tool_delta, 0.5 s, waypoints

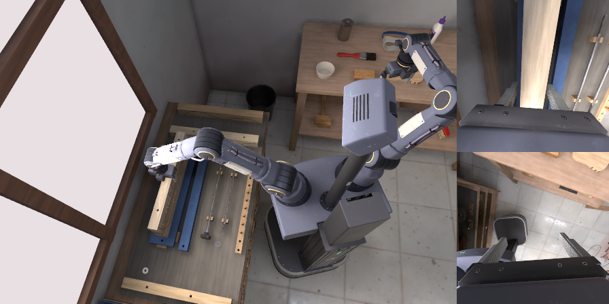R 600 1117 861, 0 100 0, 98 0 20, 110. L -406 1333 547, 0 100 0, 98 0 -19, 60. Base. Camera 1517, -8 89 45, 100 9 0

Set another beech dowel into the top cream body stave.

R500500500500500500500 L500503462500500499500 B500500500
